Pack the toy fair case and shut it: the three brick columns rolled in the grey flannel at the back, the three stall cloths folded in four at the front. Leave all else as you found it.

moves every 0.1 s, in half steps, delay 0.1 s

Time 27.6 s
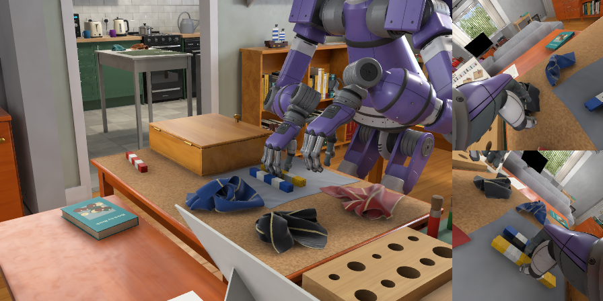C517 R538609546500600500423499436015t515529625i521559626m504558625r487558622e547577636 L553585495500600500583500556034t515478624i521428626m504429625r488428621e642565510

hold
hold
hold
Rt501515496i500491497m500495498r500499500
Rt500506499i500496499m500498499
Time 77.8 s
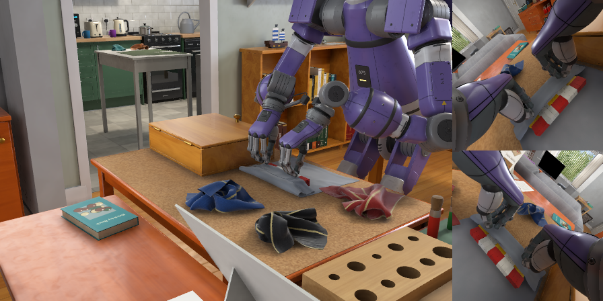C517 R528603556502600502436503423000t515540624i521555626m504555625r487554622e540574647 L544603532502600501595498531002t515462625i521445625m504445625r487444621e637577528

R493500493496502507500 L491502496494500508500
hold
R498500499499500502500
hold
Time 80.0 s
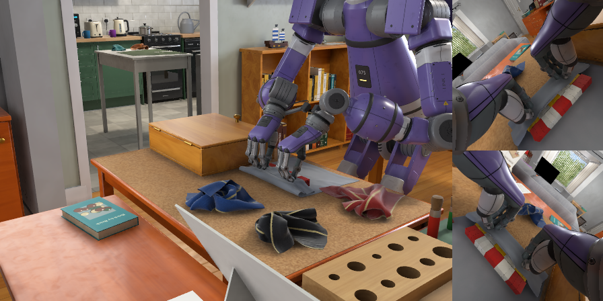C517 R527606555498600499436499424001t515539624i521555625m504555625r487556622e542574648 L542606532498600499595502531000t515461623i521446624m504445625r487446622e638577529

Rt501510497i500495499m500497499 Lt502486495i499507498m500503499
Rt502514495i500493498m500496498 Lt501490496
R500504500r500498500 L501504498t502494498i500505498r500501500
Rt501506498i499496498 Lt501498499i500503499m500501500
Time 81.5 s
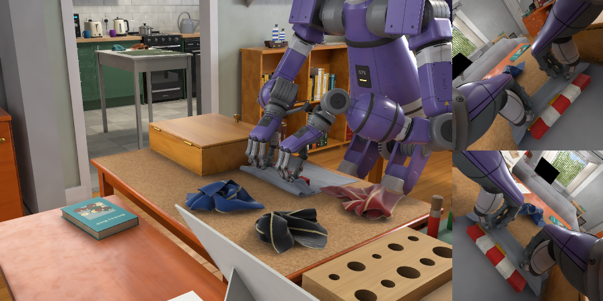C517 R528606555498600499436498424015t516534624i521564625m504564625r487563622e542575649 L544606532498600499595502531016t515468624i521439625m504435625r487436621e640577530

R506506506t499488501i500504500m500504500 L507504500t500509501i500491501
R506506506t499487501 L507504500t500507501
R503506507t498488502i501502501 L506504502i500493501
Rt498493501i500502500r500499500 Lt500501500i500497500r500501500
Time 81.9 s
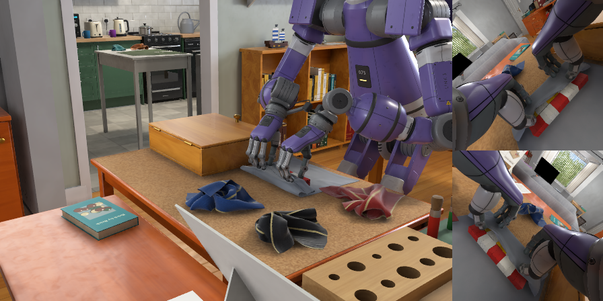C517 R529606556498600499436498424023t517529623i521568625m504567625r487566622e543575650 L545606533498600499595502530027t515475624i521432625m504434625r487434622e641577530

R502506504t499505499i500496499m500498499r500496500 Lt501492498i500503499m500502499r500504500
Rt500515497i499491498m500495499 Lt501485497i499508499m500504499
Rt501523493i500486496m501493498 Lt502481495i499510498m500505498
hold
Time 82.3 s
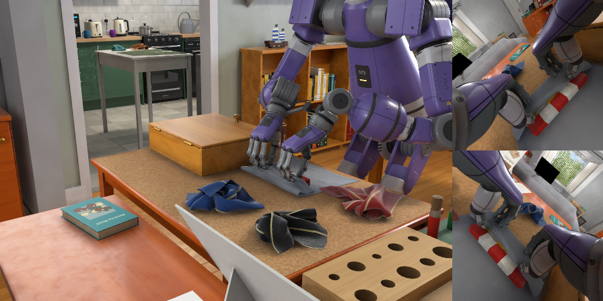C517 R529607557499600499436499424004t517542621i521560623m504562624r487562622e543575650 L545606533498600499595502530010t516463622i521438624m504437624r487438622e641577530

Rt500507498i500495499m500497500r500498500 Lt500495499m500502500r500502500
Rt499500501i500498500r500497500 Lt499503502i500500501m500500501
Rt499497502i500500501m500500501 Lt499506503i500498501r500502500
R500502500t499495502m500500501r500497500 Lt499506502r500502500
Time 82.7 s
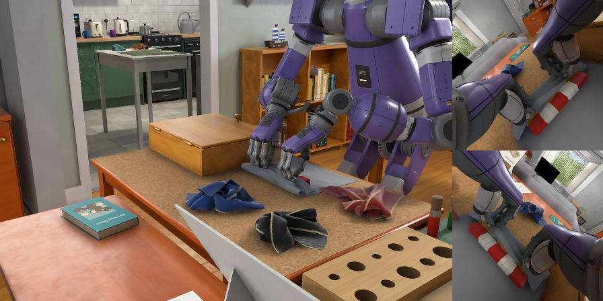C517 R529607557498600499436498424001t517544621i521559624m504560624r487560622e543575650 L545606533498600499595502531005t516460622i520441624m504439624r487440622e641577530

Rt499495502i500501501r500497500 Lm500500501r500503500
Rt499494502 Lt500504501i500498501
Ri500502501 Lt500504501
Rt499495502r500499500
Rt499495502
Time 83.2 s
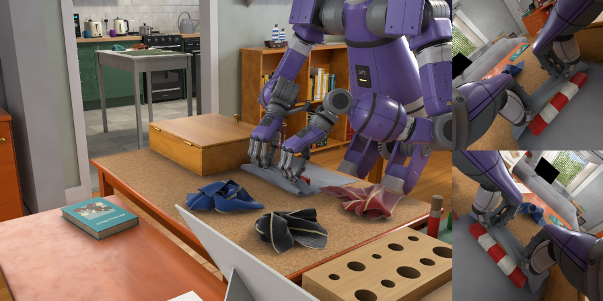C517 R529606557498600499436498424005t516540623i521559624m504560624r487557622e543575650 L545606533498600499595502531011t516465623i521440624m504439625r487443621e641577530

Lt500503501
R497504498m500500501 L498502496i500498501
R493504496r500499500 L496504495m500499500
R492506494 L492504494
R489506495 L492504494
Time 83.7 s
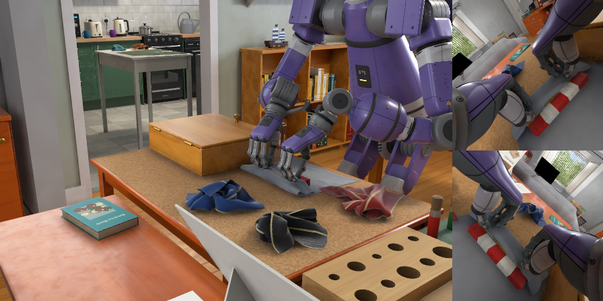C517 R528606556499600499436499423007t517538624i521560625m504559625r487556622e542575649 L545606532498600499595502530012t516466624i521440625m504439625r487443621e640577530

R487506494 L493504493
R487506494 L493504493
R487506494 L493506493
R487506494 L492506494
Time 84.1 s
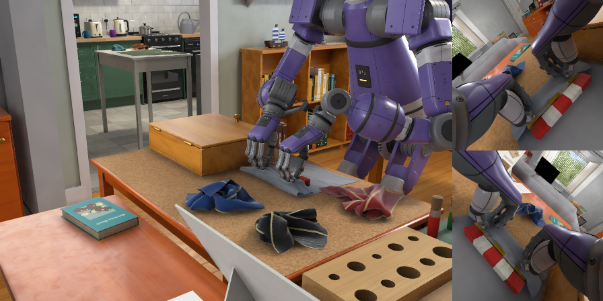C517 R526606555499600499436499423008t517537624i521560625m504560625r487555622e541574648 L543606531498600499595502530013t516467624i521440625m504438625r487443621e639577529

L494506494
hold
L499506497
hold
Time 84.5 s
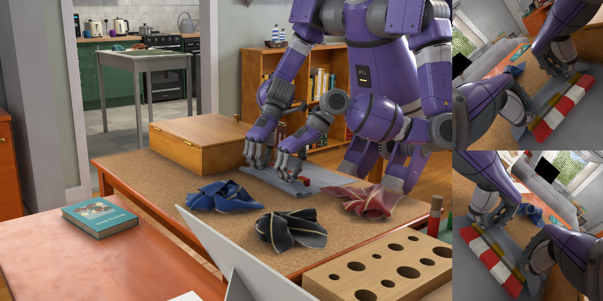C517 R525606554499600499436499424009t517536624i521561625m504560625r487555622e541574647 L542606531498600499595502530013t516467624i521439625m504438625r487443621e638577529

hold
R498500499 L499500497
R498492499 L499492497
R498486499 L498484499
R500482500t499494501i500503501m500504500r500509500 L500480500t499503500i500498500m500498500r500495500
R500486500t499492500i500505500m500506500 L501486503t499505500i500496500m500496500r500492500
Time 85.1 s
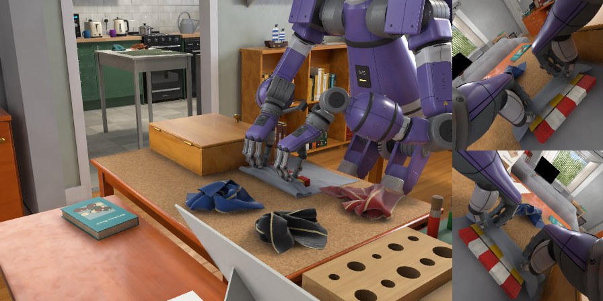C517 R525604554499600500436499424010t516535624i521561625m504560625r487556622e541574647 L542604530498600499595502531015t516468624i521438625m504438625r487443621e637577528

Rr500509500 Lr500492500
R500498500i500503500 L500500500
hold
Rt500499500i500501500m500501500r500502500 Lt500502500i500498500m500498500r500497500
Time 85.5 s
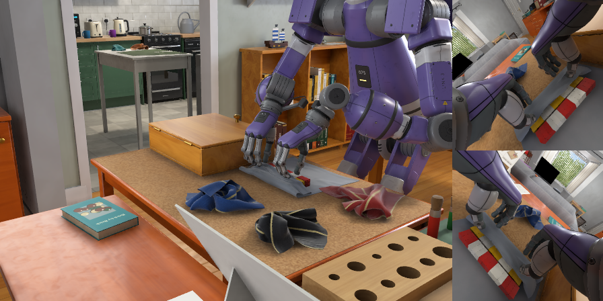C517 R525603554499600499436499423022t515528624i521566625m504566625r487566622e540574646 L542603531498600499595502531023t515472624i521434625m504434625r487434621e637577528

R500500500501500498500t500493500i500506500m500507500r500507500 L500500500502500497500t500507500i500493500m500493500r500492500
R497498501503500495500t500488500i500512500m500512500r500512500 L498498499504500493500t500513500i500488500m500487500r500488500
R497496501507500490500t500484500i500516500m500516500r500516500 L497496498507498490500t500515500i500485500m500485500r500487500
R497494501509500487500 L498494496507498486500r500489500
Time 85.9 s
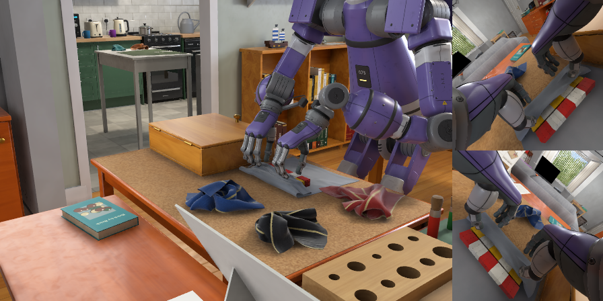C517 R525602554501600501436501423039t515520624i521574625m504574625r487574622e539573645 L542602530501600501595499531041t515481624i521425625m504425625r487425622e635577527

R497492501510500485500 L498494496510500485500r500494500
R497490501510500485500 L498492496510500485500
R497494501511500483500 L498492496510500485500
R496492502510500485500 L498494496511500483500
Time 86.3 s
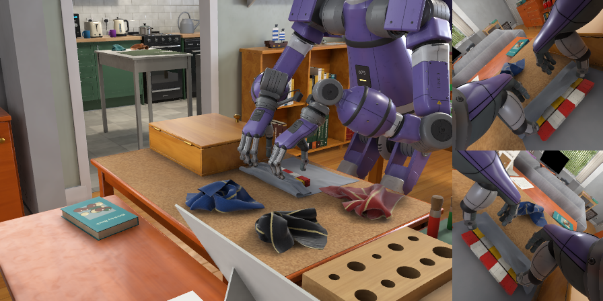C517 R525601555511599508436514424057t515511624i521583625m504583625r487583622e537572641 L542601530512599508594487531057t515489624i521417625m504417625r487417622e628576526

R497492501510500485500 L498494496511500483500
R497492501508500484500 L498494496510500485500
R497494501507500486500 L498494496509500487500
R499496502507500490500 L498494496507500490500
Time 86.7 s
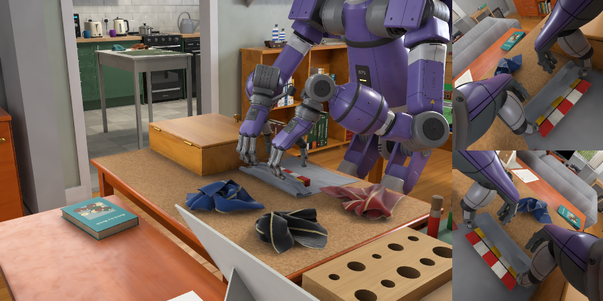C517 R525599555523596515439526425057t515511624i521583625m504583625r487583622e535571637 L542599529522596515592474529057t515489624i521417625m504417625r487417622e622575524

hold
hold
hold
R502506501 L502506501
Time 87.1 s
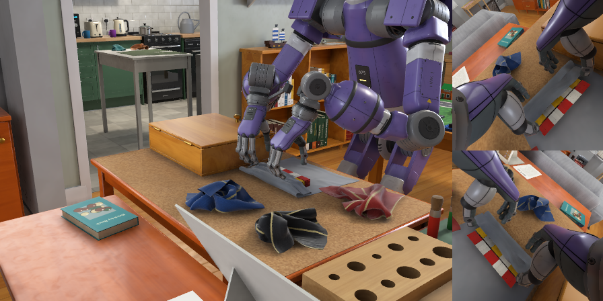C517 R525599555525595517439529426057t515511624i521583625m504583625r487583622e534571636 L542599529526595517591470529057t515489624i521417625m504417625r487417622e621574524

R503514502 L502512501
R503518502501500498500 L501516503
R504516501 L501516503
R504516501 L501518503
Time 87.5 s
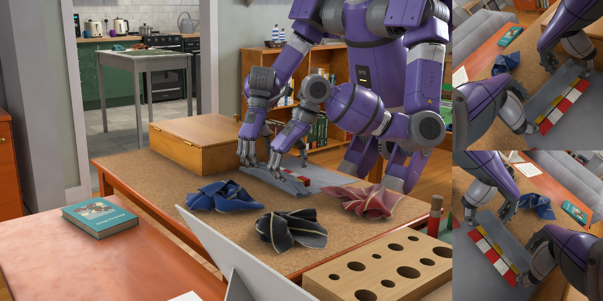C517 R525602556526595517440530426057t515511624i521583625m504583625r487583622e535571637 L542602530526595517591470529057t515489624i521417625m504417625r487417622e622575524

R503516502 L502516501
R502516501 L502516501
R502516501 L502516501
R502516501 L502516501
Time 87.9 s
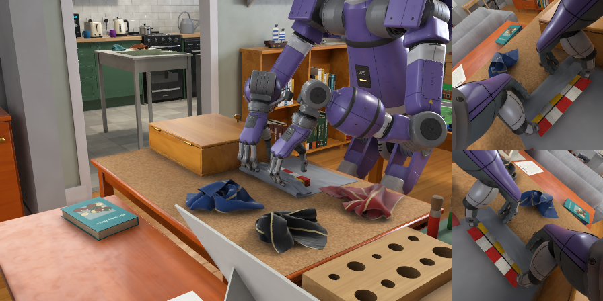C517 R526605556526595517440530426057t515511624i521583625m504583625r487583622e536572638 L542605530526595517591470529057t515489624i521417625m504417625r487417622e623575525

R502516501 L502516501
R502510501 L502510501
hold
hold
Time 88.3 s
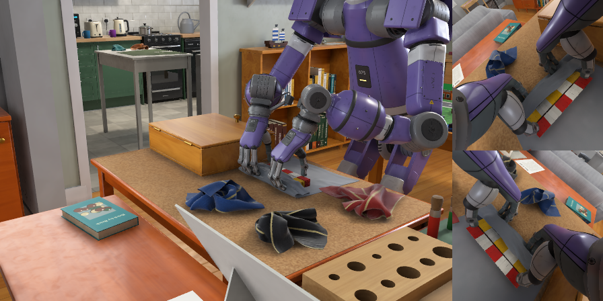C517 R526607556526595517440530426057t515511624i521583625m504583625r487583622e537572639 L543607530526595517591470529057t515489624i521417625m504417625r487417622e624576526

hold
R502500501 L502500501
R503498502 L505498503
R505498503 L507498504
R507498504 L507498504
R507498504 L507498504501502498500
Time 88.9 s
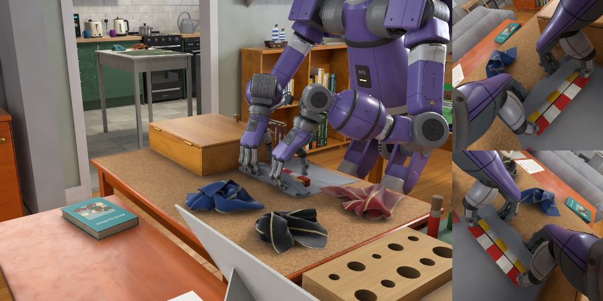C517 R527607557526595517440530426057t515511624i521583625m504583625r487583622e537573639 L544607531526595517591470529057t515489624i521417625m504417625r487417622e625576526

R505498503 L507498504
R503500502
hold
hold
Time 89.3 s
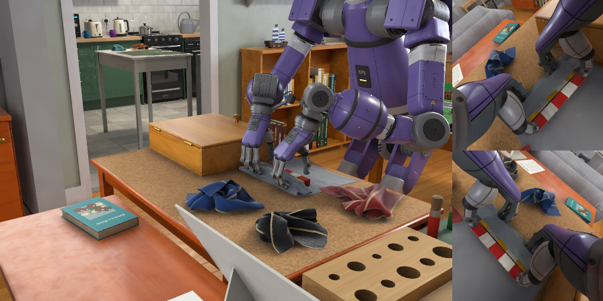C517 R528607557526595517440530426057t515511624i521583625m504583625r487583622e538573640 L545606531526595517591470528057t515489624i521417625m504417625r487417622e625576526

hold
R500496500502498501500 L502498501
R502494501 L502494501
R503492499e492496502 L504492501501498503500
R502492501 L504490501
